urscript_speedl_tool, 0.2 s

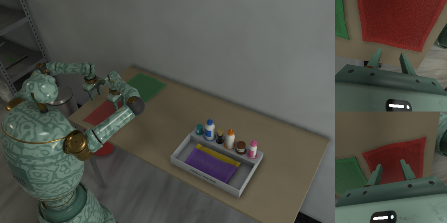R -381 1272 1371, 0 100 1, -58 1 -82, 50. L -545 1276 1487, 0 100 0, -58 0 -81, 50. Base. Camera 1379, -6 70 72, 100 8 0

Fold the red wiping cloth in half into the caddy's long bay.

speedl(in_tool([0.041, 0.033, 0.135, 0.00, 0.00, -0.02]), a=5) # right
rq_move(139) # right
speedl(in_tool([0.037, 0.036, 0.132, -0.01, -0.01, -0.04]), a=5) # left
rq_move(138) # left
set_base([0.000, 0.000, 0.00])
